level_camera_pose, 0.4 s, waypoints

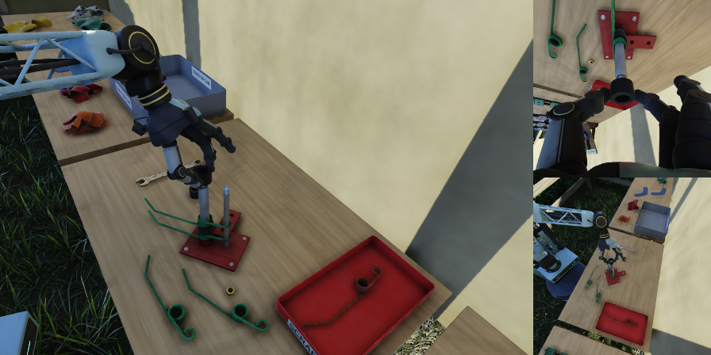R -107 460 559, 46 89 -8, 31 -7 95, 35, tips 0 -31 175, 30 94 177, 0 27 178, -30 95 176. Base. Camera 716, 6 64 77, 100 -9 0
R473615390546589492531493595035t500500500i500500500m500500500r500500500 B500500500

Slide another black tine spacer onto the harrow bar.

R473632390546588492531493595020t500508498m500488497
